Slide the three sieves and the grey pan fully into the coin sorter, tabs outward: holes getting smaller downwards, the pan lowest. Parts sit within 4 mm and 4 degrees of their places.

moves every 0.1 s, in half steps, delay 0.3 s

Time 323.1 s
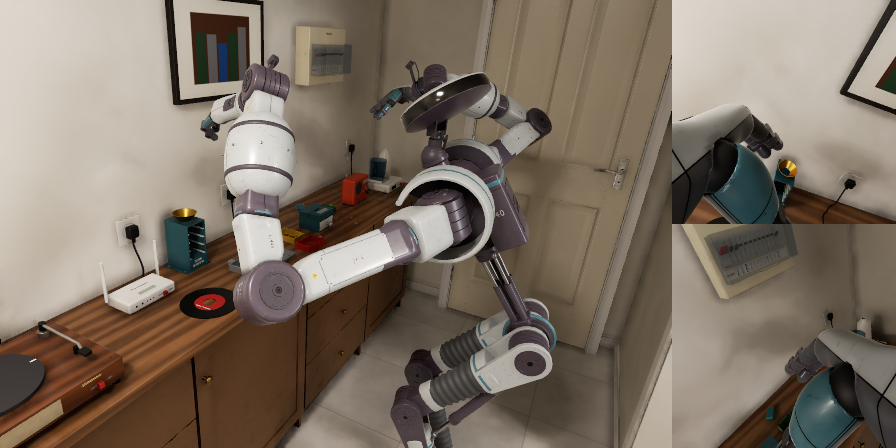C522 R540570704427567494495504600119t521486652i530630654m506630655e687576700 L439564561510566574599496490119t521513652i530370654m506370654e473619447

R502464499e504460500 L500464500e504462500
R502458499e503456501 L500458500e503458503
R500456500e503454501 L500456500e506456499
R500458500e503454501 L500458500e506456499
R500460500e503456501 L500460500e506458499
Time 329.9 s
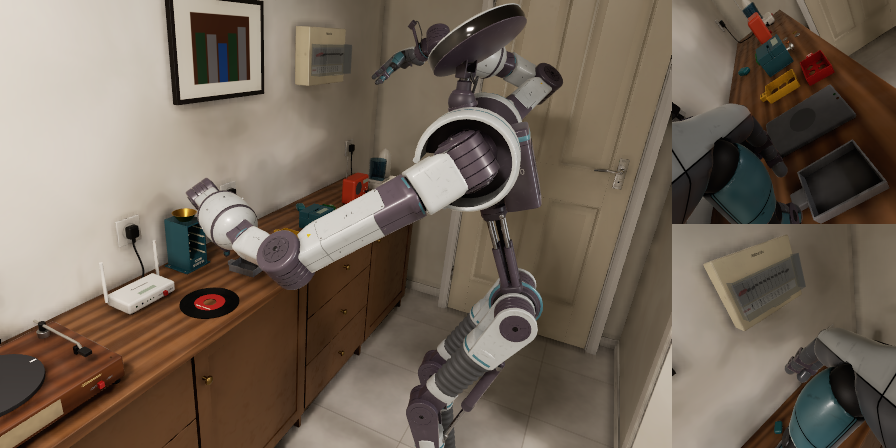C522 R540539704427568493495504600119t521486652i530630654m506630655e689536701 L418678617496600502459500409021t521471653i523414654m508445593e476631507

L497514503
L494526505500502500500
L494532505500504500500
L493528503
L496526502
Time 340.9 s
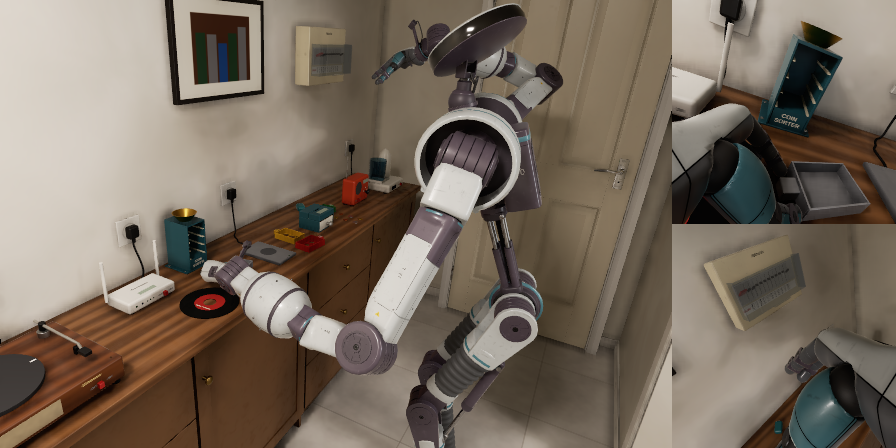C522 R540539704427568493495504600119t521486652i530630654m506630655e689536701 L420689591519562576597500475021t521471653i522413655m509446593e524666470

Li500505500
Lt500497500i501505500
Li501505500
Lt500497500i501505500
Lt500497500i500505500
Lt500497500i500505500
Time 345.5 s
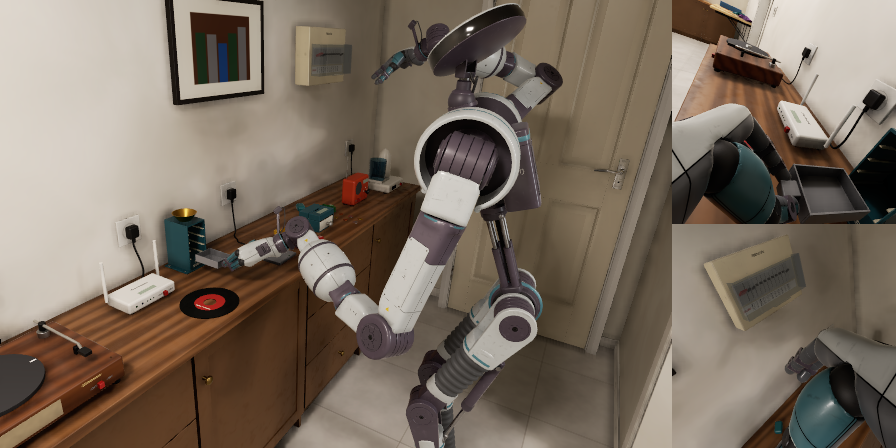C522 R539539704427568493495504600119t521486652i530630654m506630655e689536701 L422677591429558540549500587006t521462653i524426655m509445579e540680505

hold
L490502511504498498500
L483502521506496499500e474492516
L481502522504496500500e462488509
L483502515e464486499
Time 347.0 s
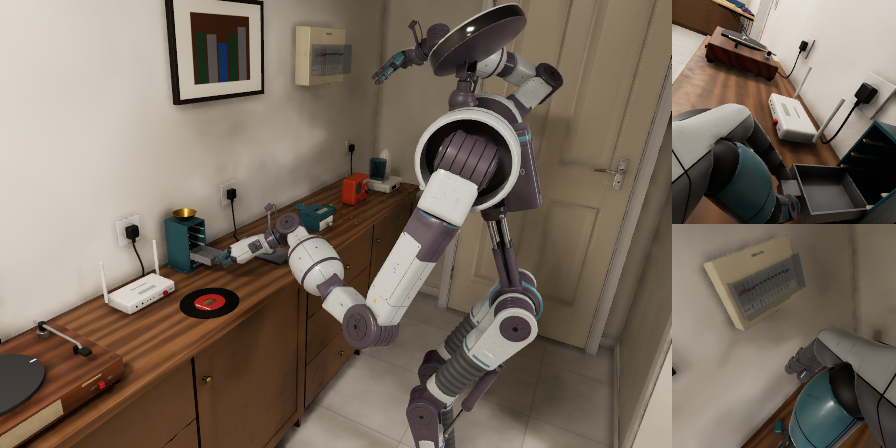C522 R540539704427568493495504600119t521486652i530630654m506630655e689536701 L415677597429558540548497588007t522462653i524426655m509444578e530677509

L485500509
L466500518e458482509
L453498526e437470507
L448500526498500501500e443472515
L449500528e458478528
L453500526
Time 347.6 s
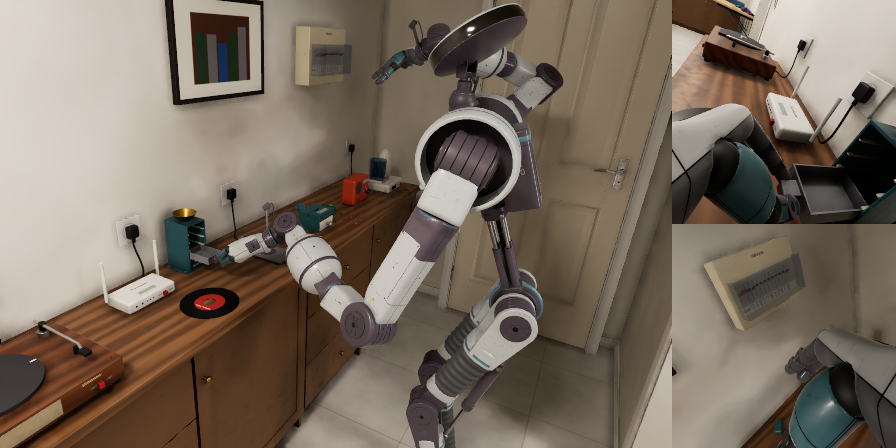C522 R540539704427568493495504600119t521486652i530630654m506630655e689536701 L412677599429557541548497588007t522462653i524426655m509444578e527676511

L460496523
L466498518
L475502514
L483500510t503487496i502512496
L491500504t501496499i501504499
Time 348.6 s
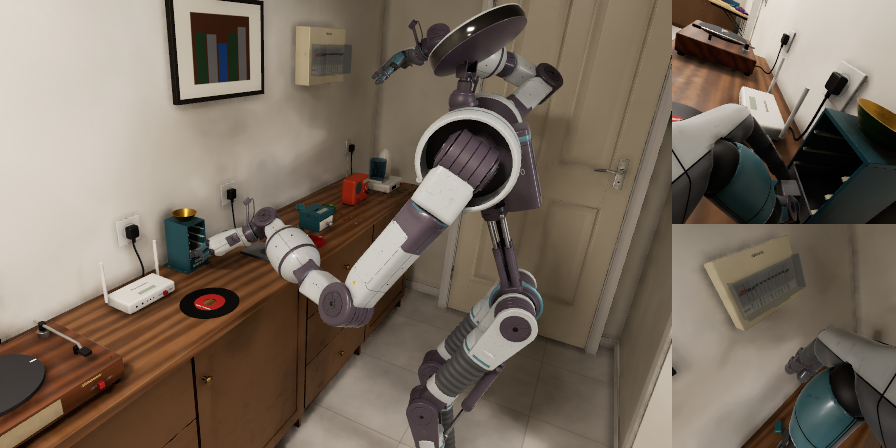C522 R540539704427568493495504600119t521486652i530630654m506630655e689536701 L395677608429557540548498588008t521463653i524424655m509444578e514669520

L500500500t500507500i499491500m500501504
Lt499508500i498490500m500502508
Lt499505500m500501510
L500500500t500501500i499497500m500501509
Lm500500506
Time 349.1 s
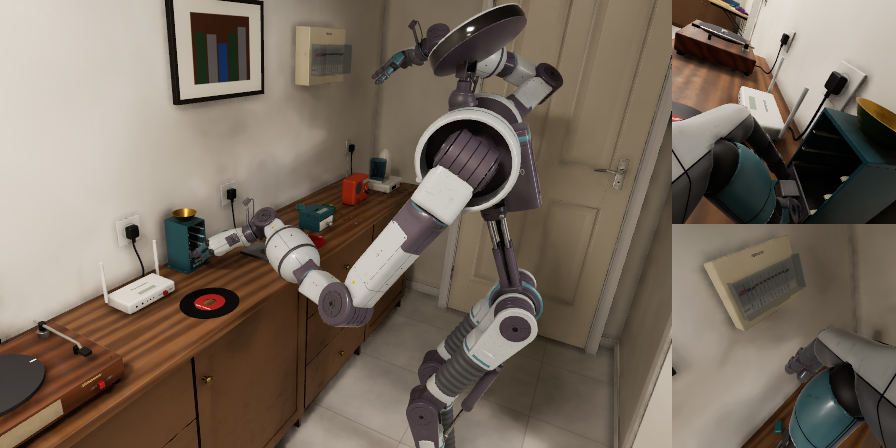C522 R540539704427568493495504600119t521486652i530630654m506630655e689536701 L395677608429557540548498588014t522467653i524420655m509444579e514669520

hold
Lm499499502
hold
Lm500500502
Lm500500501
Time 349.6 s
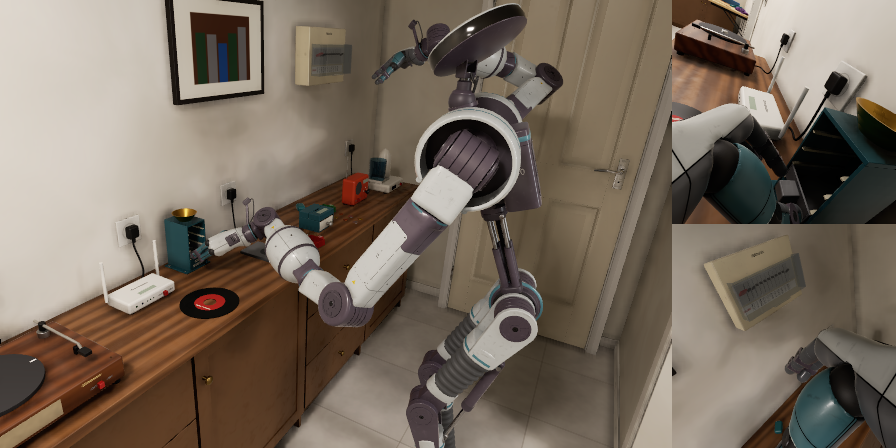C522 R540539704427568493495504600119t521486652i530630654m506630655e689536701 L395677608429557540548498588021t521471653i522413655m508446592e514669520

hold
Ri499500500m500492500
Ri496500500m500468494
Ri493500499m501438471
Ri493500499m502436445
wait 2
Rm501497491
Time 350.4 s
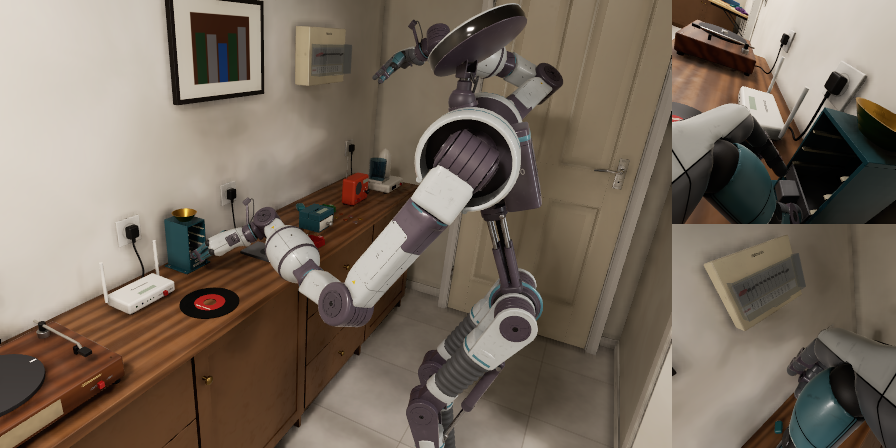C522 R540539704427568493495504600098t521486652i525629653m506580638e689536701 L395677608429557540548498588021t521471653i522413655m508446593e514669520

Rm501499493
hold
hold
hold
hold
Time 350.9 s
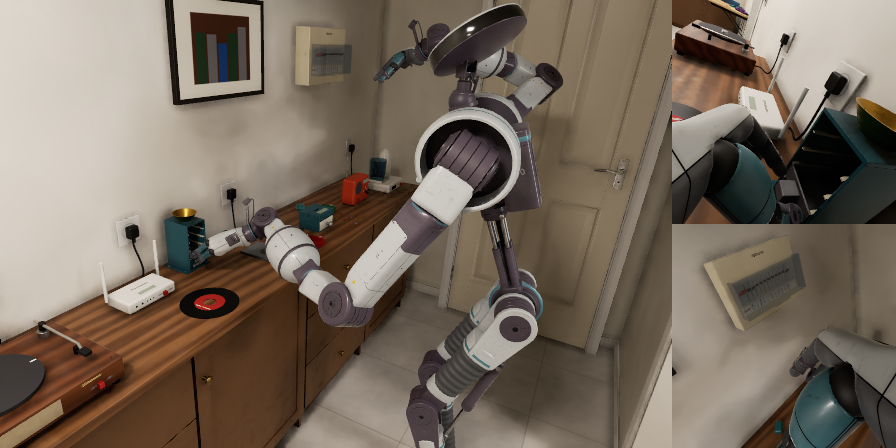C522 R540539704427568493495504600085t521486652i522629653m509554595e689536701 L395677608429557540548498588021t521471653i522413655m508446593e514669520

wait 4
R503502503i500498501 L504498498
R522508523502496495500t500504501i500489502 L525494486e510506478
R543518544503490488500t500507502i500486502 L546488470500502500500e520514458
R559532561503488483500t500510501i500486501 L554476451498504501500e528518436
R566550566505488482500t500511501i500489500 L545464435498508501500e524512423
R562568566505488482500t500511500i500490500 L516454420500514500500e508498404
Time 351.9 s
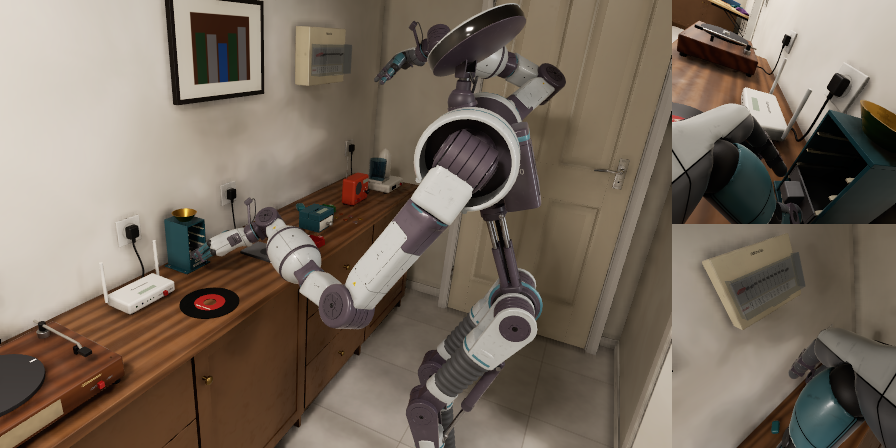C522 R542540707429570492493504600080t521488652i522622655m509554593e691537700 L398676606429558540548498588021t521471653i522413655m508446593e514669519

R555578561505488482500t500510500i500489500 L485450410500518500500e493482391
R548586555504490485500t500510500i500489500 L469446404500522500500e485470383
R546590551504490485500t500510500i500489500 L466444403500522500500e485462381
R544594548505492487500t500509500i500489500 L468442402500522500500e486456381
R543596546505492487500t500509500i501489500 L469440404498522501500e487448382
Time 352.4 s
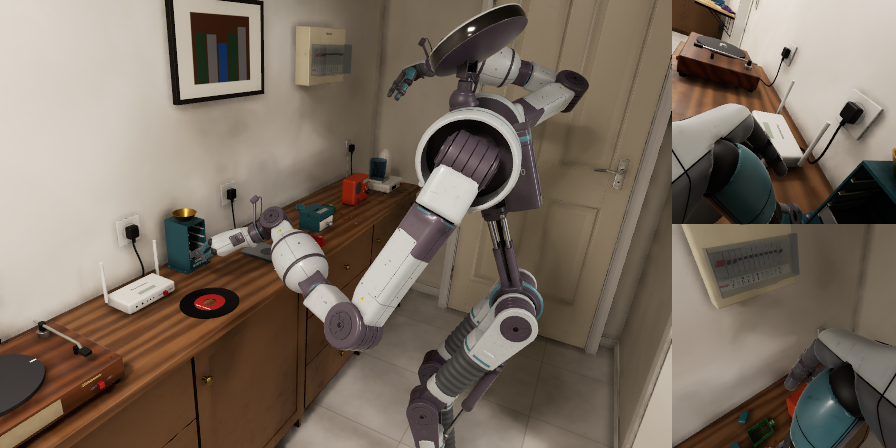C522 R558557723442580487481502598054t522505654i522603655m509554593e705540686 L403666587433558547557499582021t521471653i522413655m508446593e518670497

R541598545505492487500t500509500i500495500 L469442404498522501500e490442383
R537600542505492487500t500510500i500495500 L470444406501522502500e493438386
R534602539506494489500t500510500 L473454418501518502500e497440402
R533602538504494489500t500501499i500496499 L479462437500514500500
R533604538505494491500t501509498i502489498m500500497 L488476466500510500500
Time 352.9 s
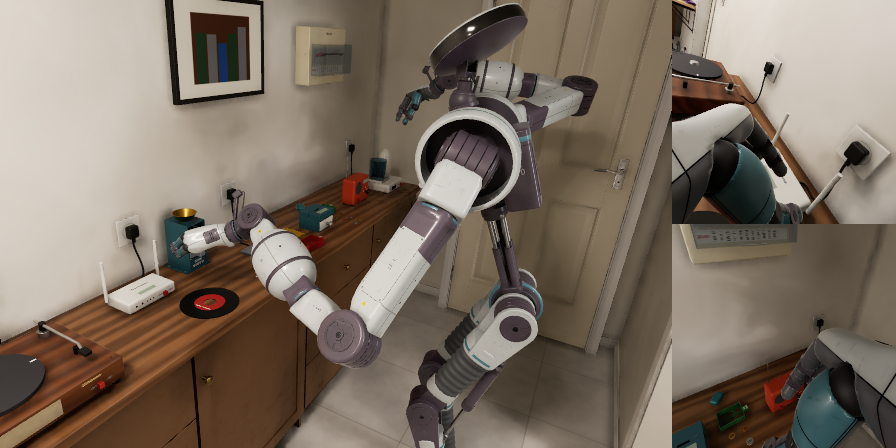C522 R570582735452587486473501596033t522519654i522589655m509554593e712543678 L395651563443558559572500570021t521471653i522413655m508446593e514658467

R533606538505494491500t500502500i500501500m500501500e497502503 L495492489500504500500
R530608537505494491500t500504500i500503500e496510511
R529606535505494491500t500502500i499500500m500500501e493512514
R528606531505496491500t499501500i499502500e490514520 L500500500
R527606529505496491500e487516524
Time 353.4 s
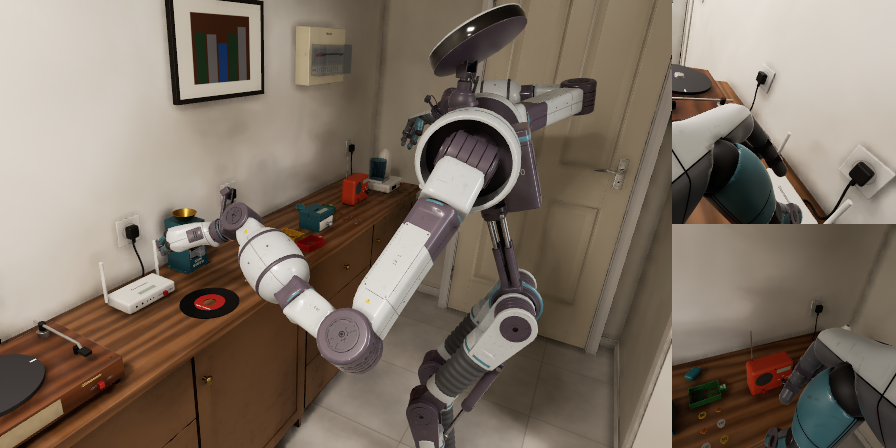C522 R579610745461591486467500594020t522528653i523583654m509554592e713544677 L392645552449557564578500563021t521471653i522413655m508446593e514648451

R524604528503496492500e486520526
R523602527503494492500e484522527
R520588524504496494500
R516570519505498496500
R510540508
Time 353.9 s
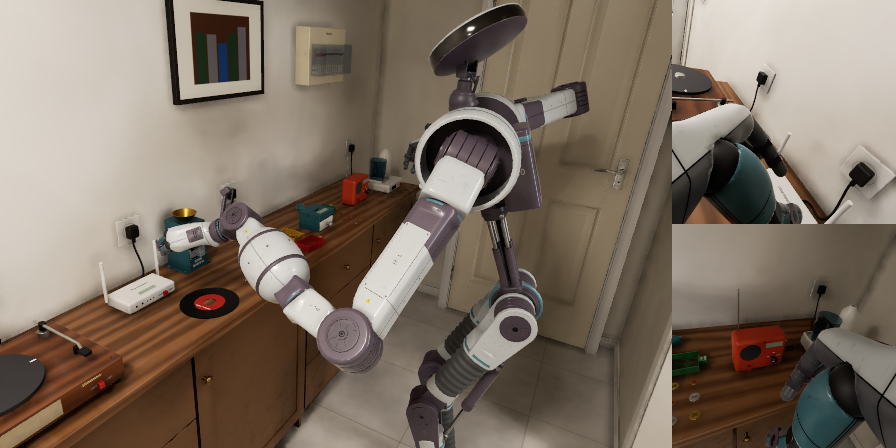C522 R586638753468594487462500593021t521529653i522587654m509554592e710547683 L392645552448557564578500563021t521471653i522413655m508446593e514648452

hold
hold
hold
hold
B499503506
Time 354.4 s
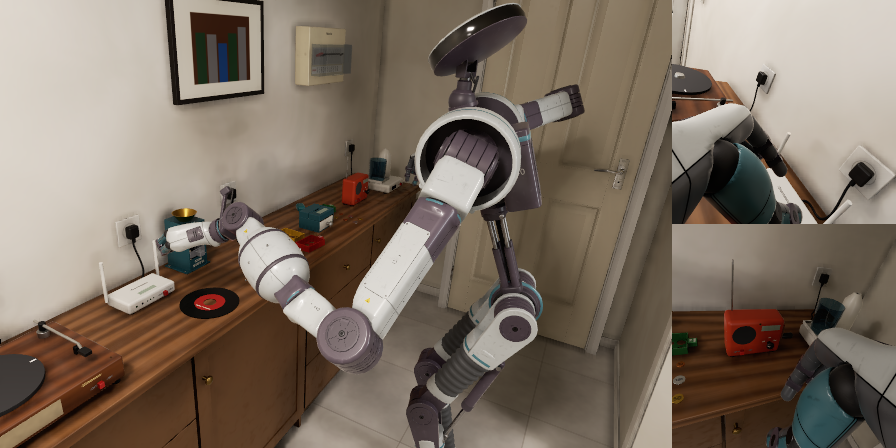C522 R589650756471595488461499592021t521529653i522587654m509554592e707551686 L392645552448557564578500563021t521471653i522413655m508446593e514648452

B497509516
B494515529
R497496495 B491521540
B489527550
B488531558
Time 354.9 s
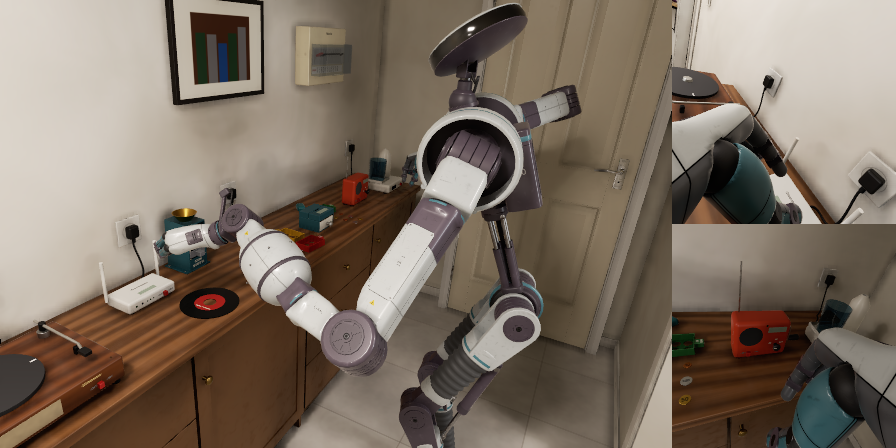C522 R584651754471595487458500591021t521529653i522587654m509554592e705551687 L392645545446558562576500565021t521471653i522413655m508446593e516648449

B486533564
B485535568
B485536569
B485535568
B485534565
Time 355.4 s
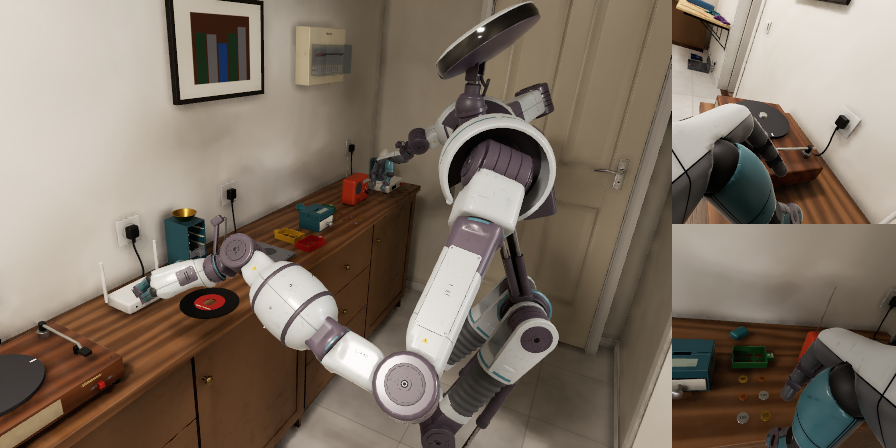C522 R546650728474595482441499581021t521529653i522587654m509554592e681551688 L400645485435557550561500579021t521471653i522413655m508446593e538648419

B487531560
B489527552
B491522543
B493517532
B496511521
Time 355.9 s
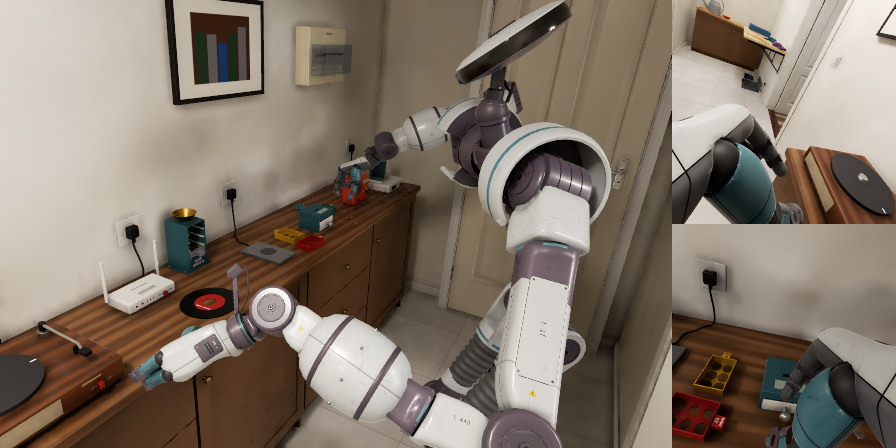C522 R511650690479595477424499565021t521529653i522587654m509554592e650551682 L425645420425557534541500591021t521471653i522413655m508446593e576648387

hold
hold
hold
hold
hold
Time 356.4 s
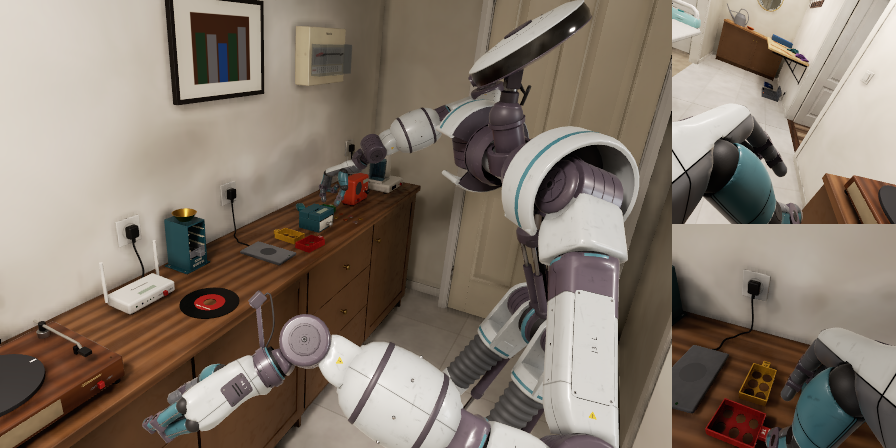C522 R500649675481595475419499558021t521529653i522587654m509554592e637551678 L438645398423557528534500594021t521471653i522413655m508446593e594648376

hold
hold
hold
hold
hold
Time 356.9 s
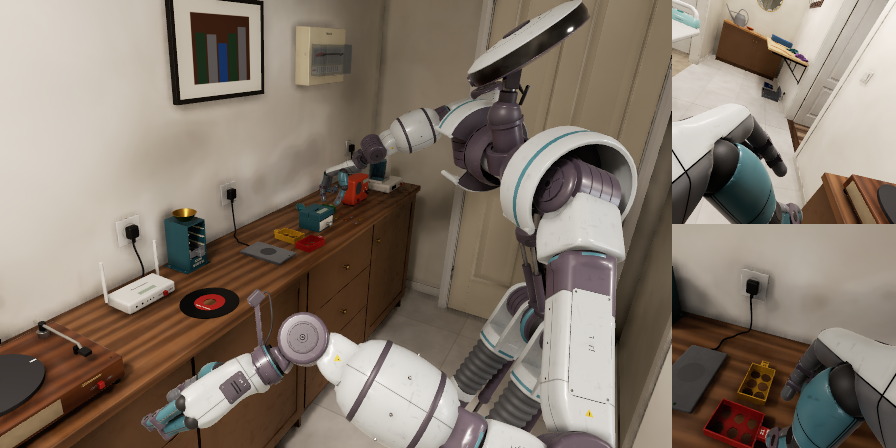C522 R500650675481595475419499558021t521529653i522587654m509554592e637551678 L437645399423557528534500594021t521471653i522413655m508446593e594648377

hold
R490526502
R481554507
R474576510e457542518
R473584513e457548518
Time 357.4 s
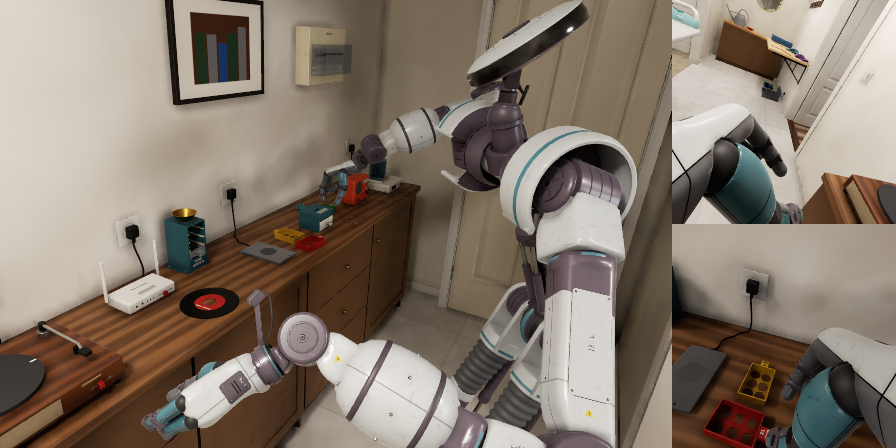C522 R500650676481595475419499558021t521529653i522587654m509554592e637551678 L437645399423557528534500594021t521471653i522413655m508446593e594648376

R478586510e457550516
R483580506500498500500e464548512
R489572501
R492558497
R497534499502500499500
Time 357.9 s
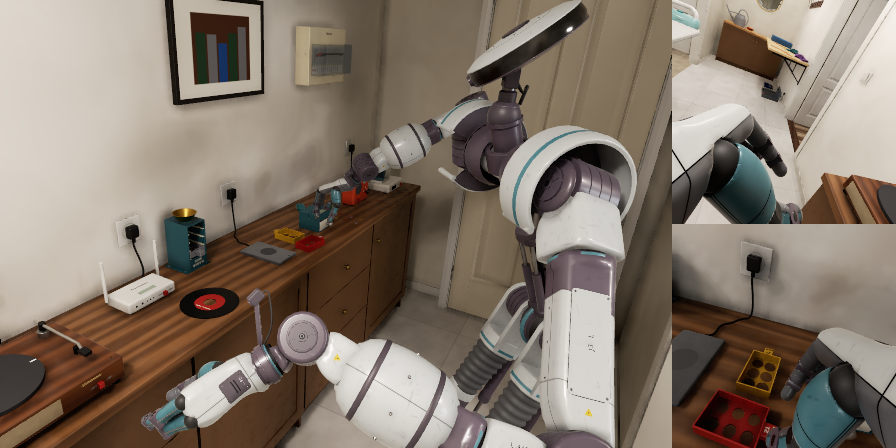C522 R494670678482595474418500558021t521529653i522587654m509554592e627561682 L437645399423557527534500594021t521471653i522413655m508446593e594648376

hold
hold
hold
hold
R500514500
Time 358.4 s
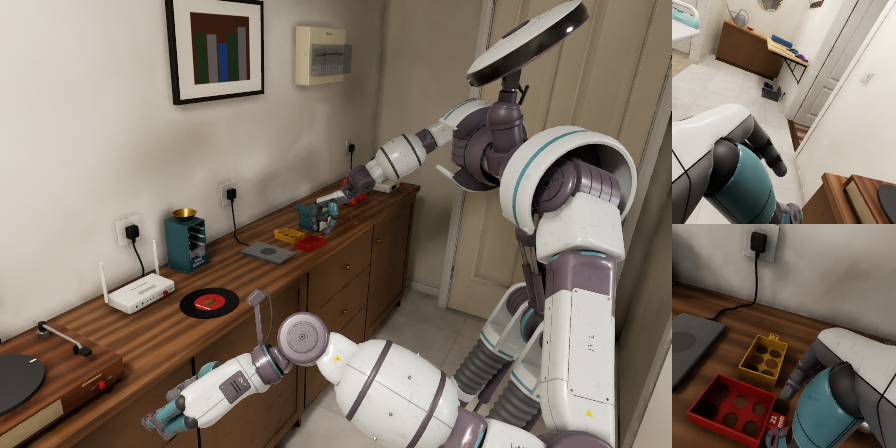C522 R493681678483595475418500557021t521529653i522587654m509554592e622568683 L437645399423557528534500594021t521471653i522413655m508446593e594648376

R498528501
R497534499
R497530499
R499526498
R500520500
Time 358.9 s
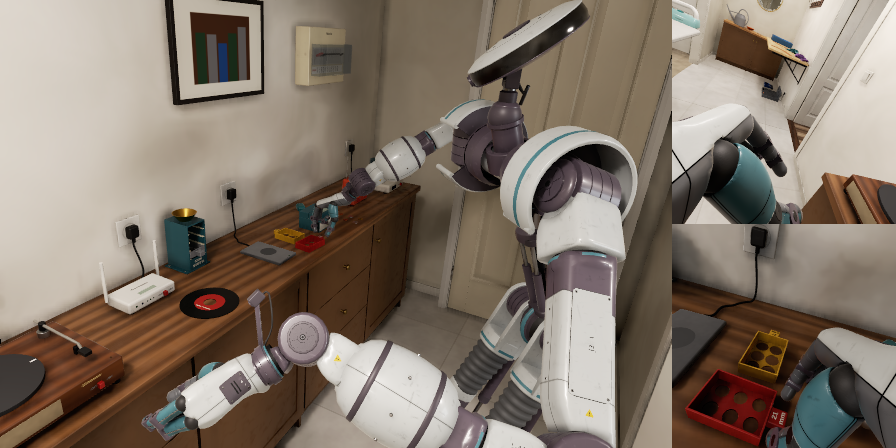C522 R493684678483595475418500557021t521529653i522587654m509554592e621569683 L437645399423557528534500594021t521471653i522413655m508446593e594648376

R500512500
R500504500
hold
Rt500501500
Rt500505500i500497500
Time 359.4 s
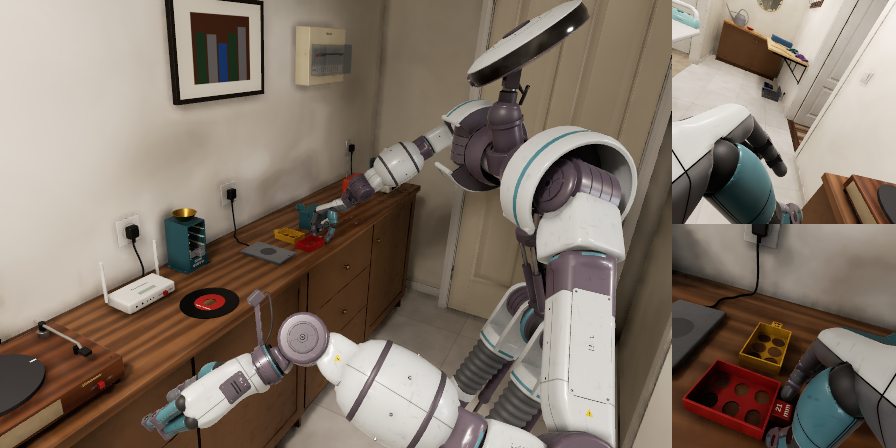C522 R493689678482595475418500557021t521529653i522587654m509554592e619573684 L437645399423557528534500594021t521471653i522413655m508446593e594648376

hold
Rt500504500i500496500
Rt500504500i500496500m500500501
hold
Rt500503500i500496500
Rt500503500i500496500
Rt500503500
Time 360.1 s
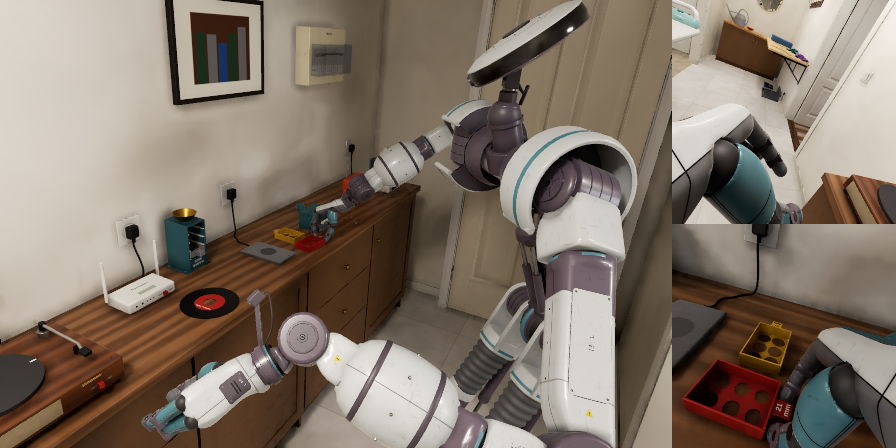C522 R493689677482595475418500557014t521534653i523583655m509554592e619573684 L437645399423557528534500594021t521471653i522413655m508446593e594648376

Rt500504500i501496500
Rt500499500i500499500
Rt500506498i501494498m500500498
Rt501512496i502488496m500499496
Rt502517495i503484495
Rm500500496
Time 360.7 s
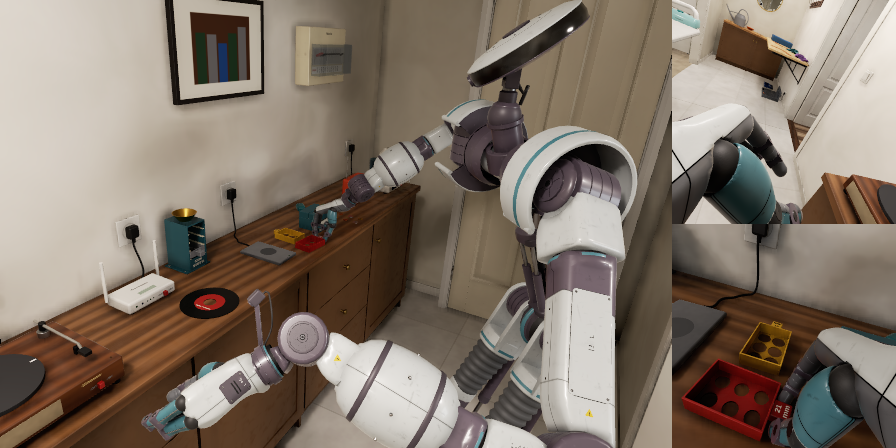C522 R493689677482595475418500557008t522538653i524578655m509554593e619573684 L437645399423557528534500594021t521471653i522413655m508446593e594648376

Rm500500496
Rm500500496
Rm500500496
Rm500500496
R500496500
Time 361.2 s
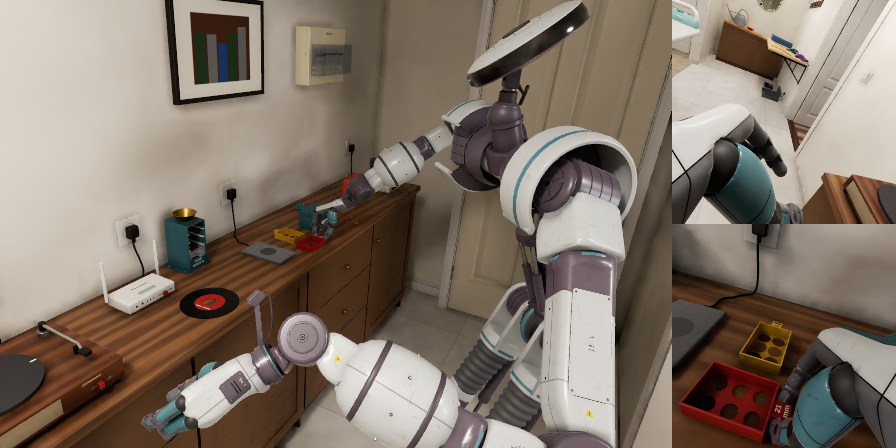C522 R493689677482595475418500557005t521540653i524577654m509554588e619573684 L437645399423557528534500594021t521471653i522413655m508446593e594648376

R499472498500502500500m500500496
R497444495e521478497
R490424483500508500500
R480420467500516500500m500502498
R465428444498526501500
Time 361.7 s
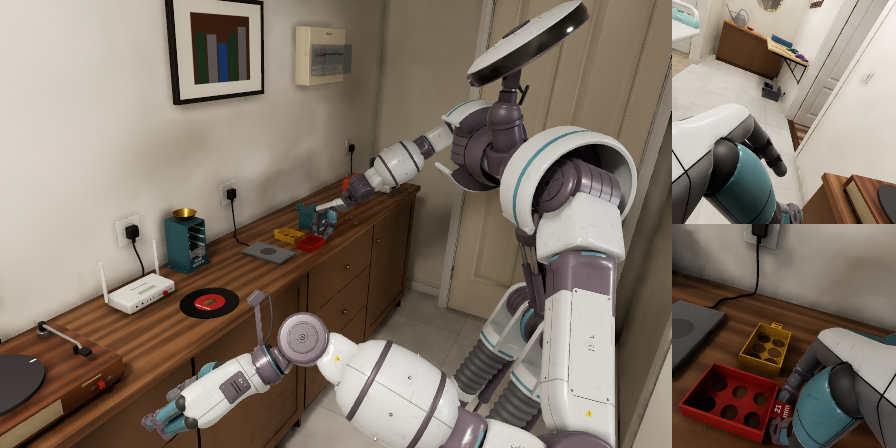C522 R493687677482595475418500557005t521540653i524577654m509554582e619572684 L437645399423557528534500594021t521471653i522413655m508446593e594648376

R452438425498534501500
R443450416500538500500e442538509
R442458412500540500500e413530512
R442468412500542500500e388514515
R442474412500542500500e360492512
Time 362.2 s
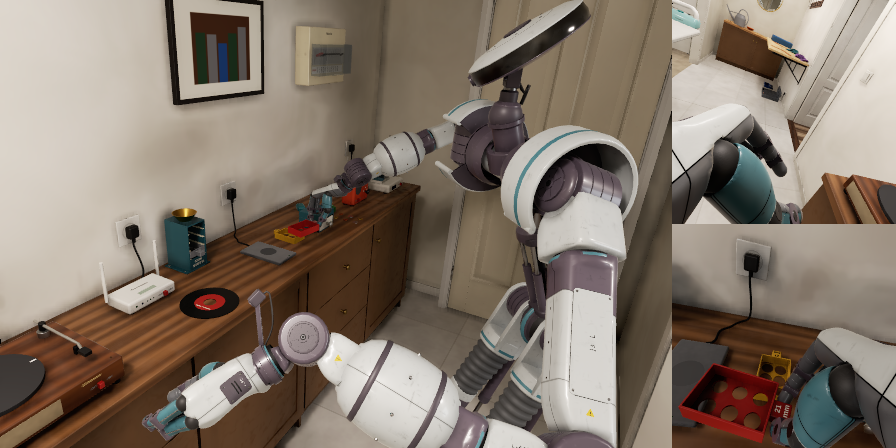C522 R486669667478595477429500571006t521540653i524577654m509556579e622574683 L437645399423557528534500594021t521471653i522413655m508446593e594648377

R442478412501540502500e337470505
R443484410500540500500
R441490411500540500500
R441492411502540499500t503516495
R441494411502540499500
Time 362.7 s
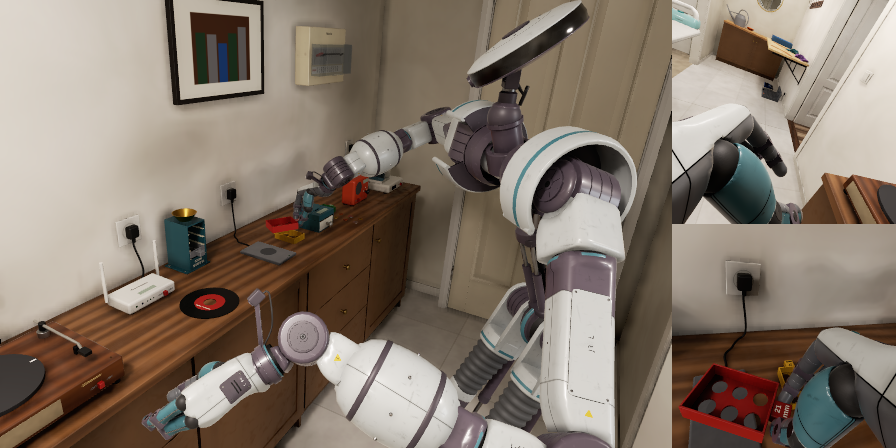C522 R471660645470594487459500591006t521540653i525576654m509556579e592575686 L437645399423557527533500594021t521471653i522413655m508446593e593648376

R441494411501542497500
R441500411499542498500e328472419
R441504411500540500500
R439508411502540499500
R441514411501542497500t504515496e363492394
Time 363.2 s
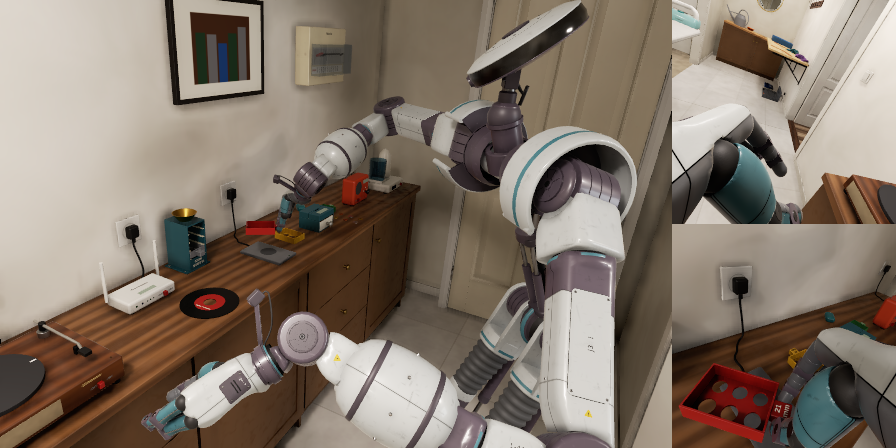C522 R456658624466594498495500600006t521540652i524577654m509556579e548568676 L437645399423557527533500594021t521471653i522413655m508446593e593648376

R441522411500540500500e375500388
R440528413500540500500
R436536428500536500500
R429536447500530500500
R431530479500520500500
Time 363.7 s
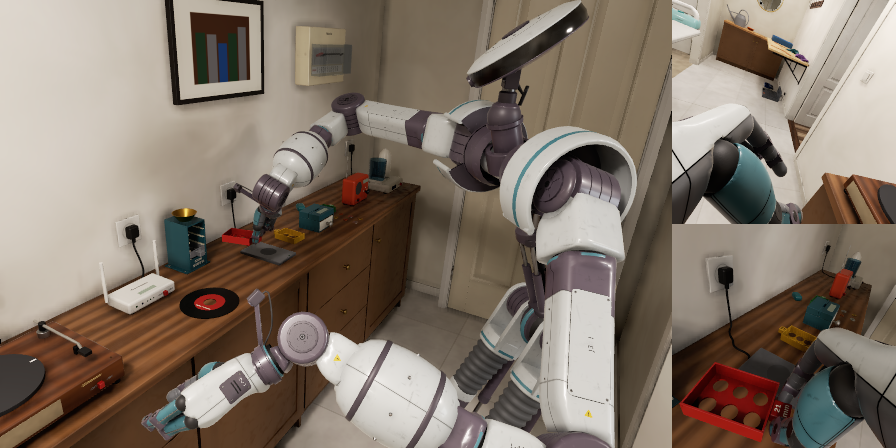C522 R441660601467594510531500595006t522540653i524577654m509556579e511565651 L437645399423557527533500594021t521471653i522413655m508446593e593648377

R441522505500510500500
R467512513
hold
hold
R500498500
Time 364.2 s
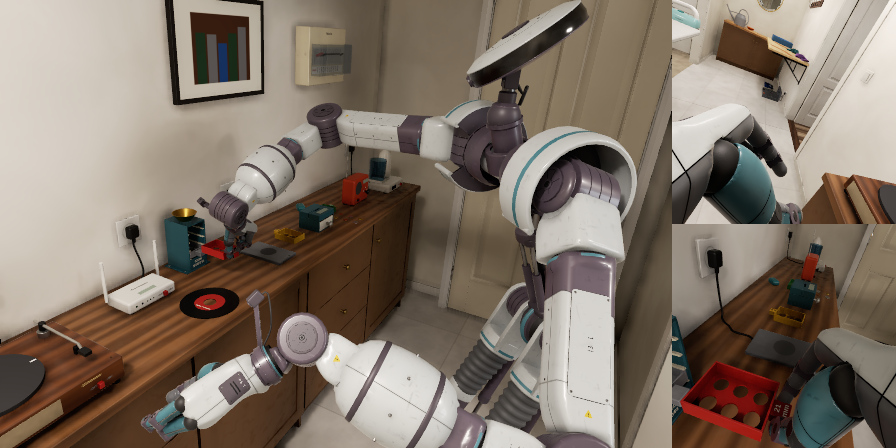C522 R424669591472594518552499585006t523540653i524577654m509556579e495571630 L437645399423557527533500594021t521471653i522413655m508446593e593648376

R498498501
R489500505501496502500
R480498509501494502500
R476498509501494502500
R476498509501494502500
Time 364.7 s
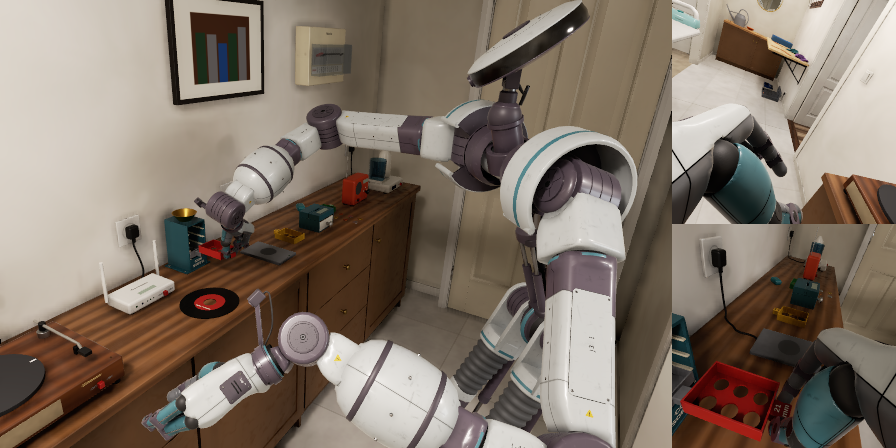C522 R423669592471594518552500585006t523540653i524577654m509556579e495572630 L437645399423557528534500594021t521471653i522413655m508446593e594648376

R480500509
R485500509
R486498509
R485500507
R485500507
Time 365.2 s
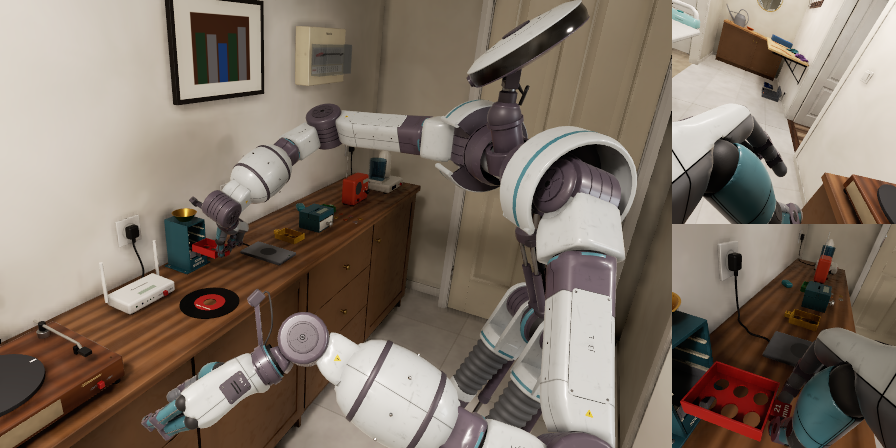C522 R417669594469594517548500588006t523540653i524577654m509556579e494572630 L437645399423557528534500594021t521471653i522413655m508446593e594648376

R487500506
R490498507
hold
R492500506
hold
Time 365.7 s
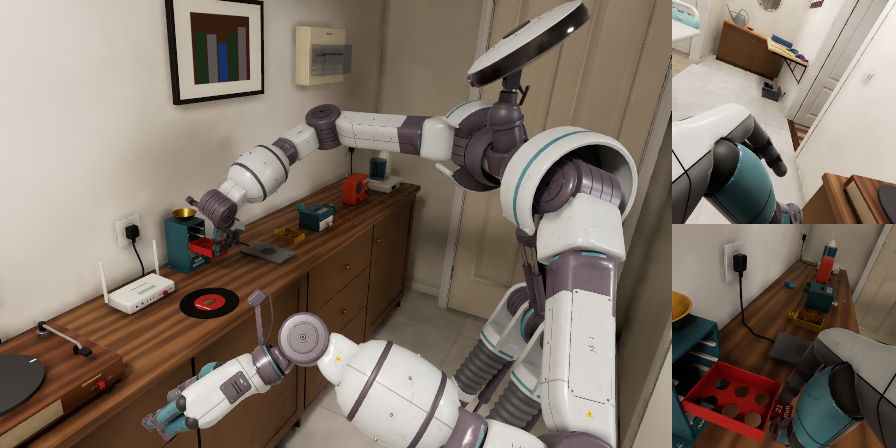C522 R414669596469594517548500588006t521540652i524577654m509556579e494572629 L437645399423557528534500594021t521471653i522413655m508446593e594648376

R493500503
R502500499
R511500495e500492500
R518502492
R519500489
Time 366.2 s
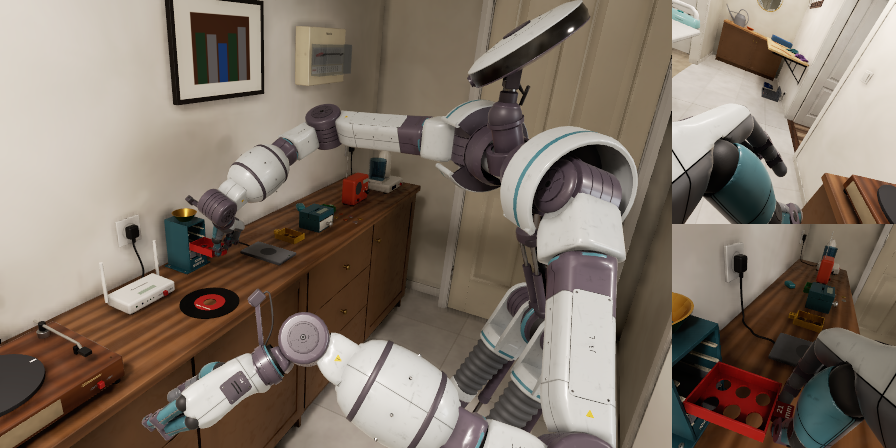C522 R414669596469594517548500588006t520540652i524577654m509556579e494572629 L437645399423557528534500594021t521471653i522413655m508446593e594648376

R515502493
hold
hold
hold
R495502504501496497500
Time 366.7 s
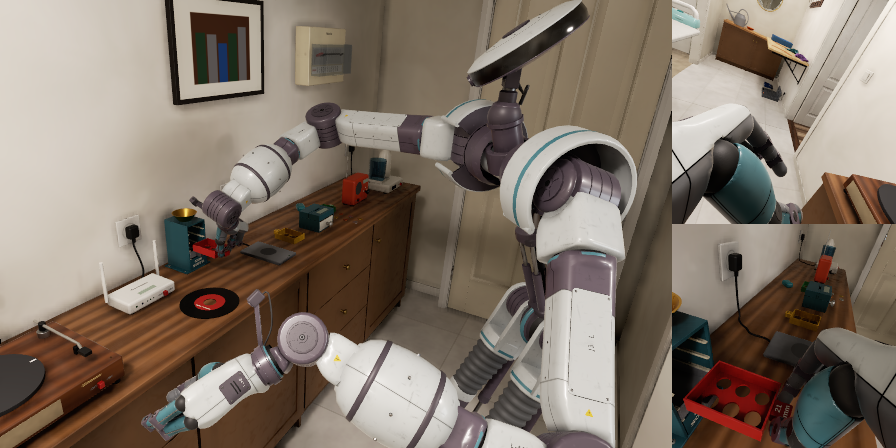C522 R418669594469593517548500588006t522540653i524577654m509556579e494571629 L437645399423557528534500594021t521471653i522413655m508446593e594648377

R490502507504494498500
R486500509502496499500
R486500509
R485500509
R485500509
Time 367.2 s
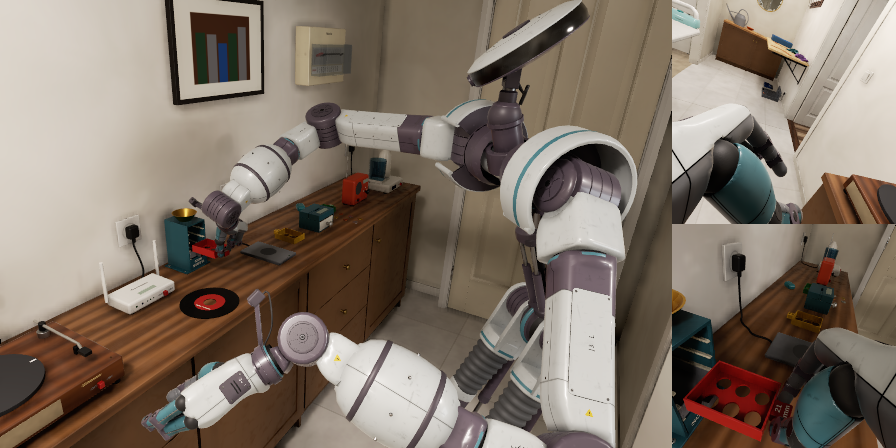C522 R417669595470594517546498589006t522540653i524577654m509556579e494571629 L437645399423557528534500594021t521471653i522413655m508446593e594648377

hold
hold
hold
R483500510t504515495i501485495
R465500519
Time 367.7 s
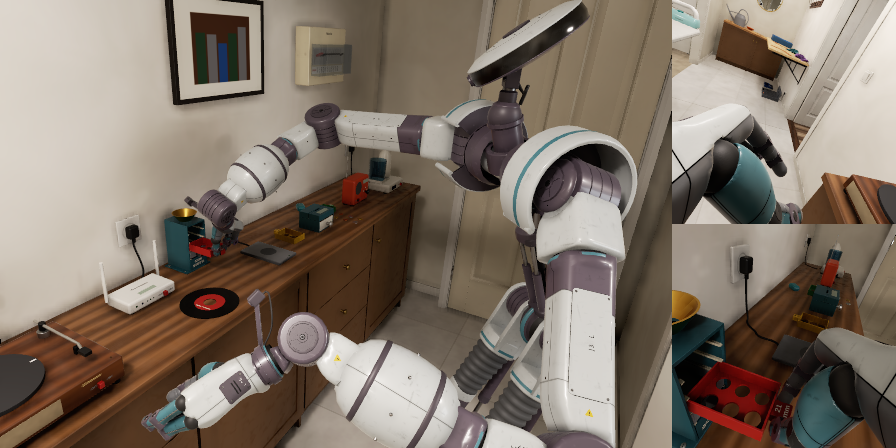C522 R413669597470594517546498589006t522540653i525577654m509556579e493571628 L437645399423557528534500594021t521471653i522413655m508446593e594648376

R452500525
R448500526
R449498528
R451498527
R458500524
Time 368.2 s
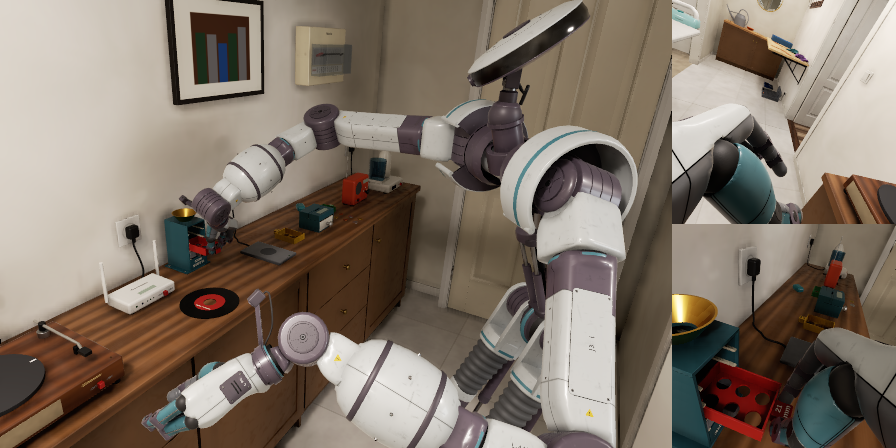C522 R407669600470594517546498589006t522540652i524577654m509556579e492572626 L437645399423557527534500594021t521471653i522413655m508446593e594648376

R467500520
R474500514
R480500509t504512497i502489497
R489500505t501504499i500496499
Rt500499500i500501500
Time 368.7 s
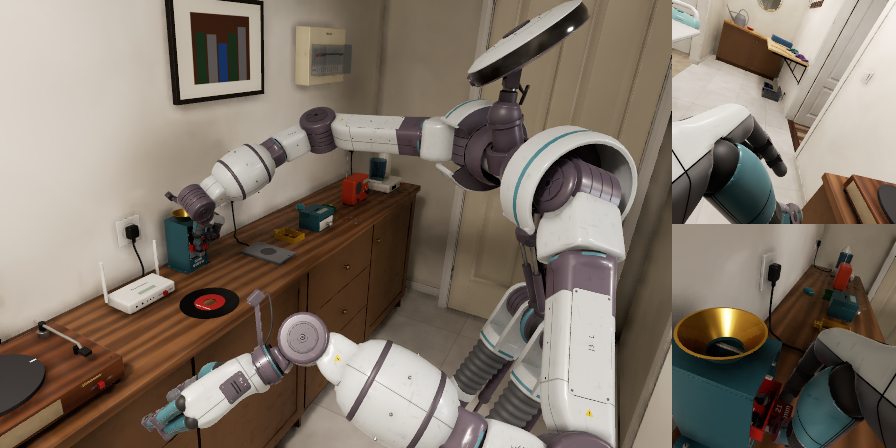C522 R396669607470594517546498589006t522540652i524577654m509556579e490573621 L437645399423557527534500594021t521471653i522413655m508446593e594648377

hold
Rt501499500
Ri500500499
Rt501497500i500502500
Rt500492500i499507500m500499504
Rt500492500i499508500m500500507
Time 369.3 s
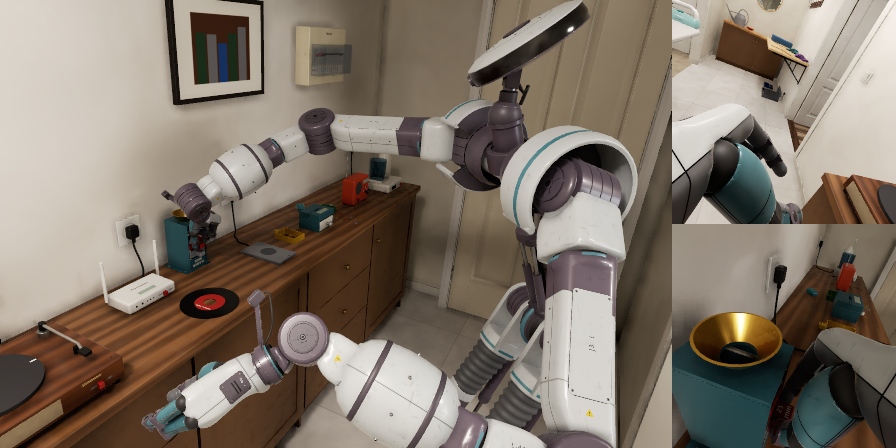C522 R393669608469594517546498589009t522538653i523579655m509556579e489574620 L437645399423557528534500594021t521471653i522413655m508446593e594648376

Ri499505500m500500507
Rt500498500m500500508
Rm500500507
Rt499499501m500500503
Rm499500502
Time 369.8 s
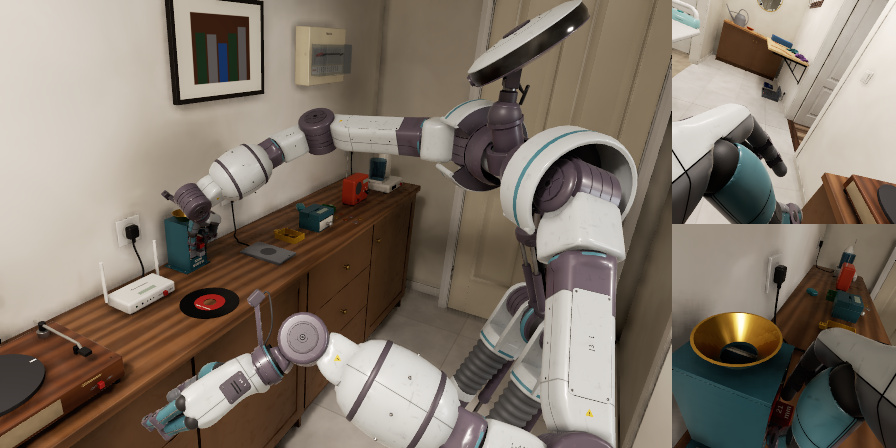C522 R393669608469594517546498589021t522530653i522587654m509555586e489574620 L437645399423557528534500594021t521471653i522413655m508446593e594648376

Rm499500502
hold
Rm500500502
R505500497
R526494486
R550486475
R569472477498494501500
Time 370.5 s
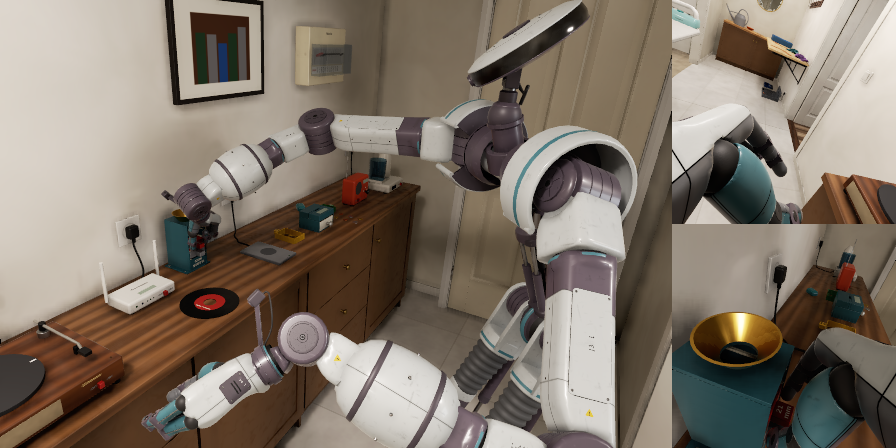C522 R393669608469594517546498589022t521529654i522587654m508555592e489574620 L437645399423557528534500594021t521471653i522413655m508446593e594648376

R579458490499488498500e537460566
R580440516498480496500e555450585
R577428537498474496500
R575422551498470496500
R575428553497468495500
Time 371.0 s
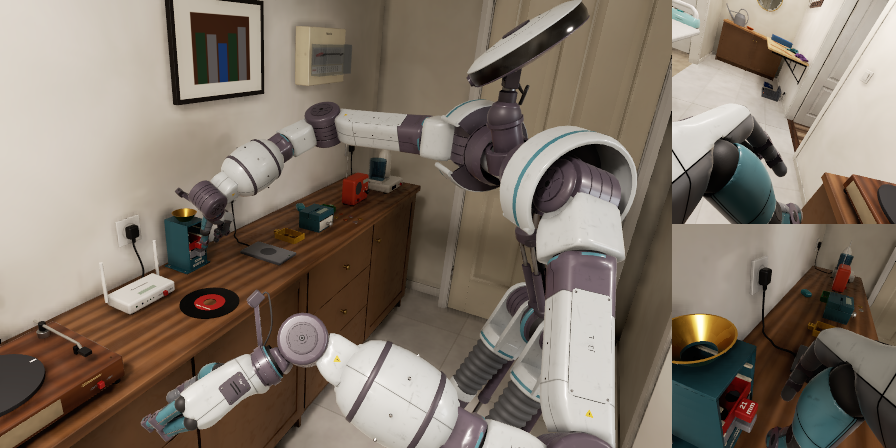C522 R406664603468593516542499591022t521529654i522587654m508555593e495568630 L437645399423557528534500594021t521471653i522413655m508446593e594648376

R579432556497466495500
R582438559500464496500
R588448561500462496500
R589458563500460496500
R589466564500460496500
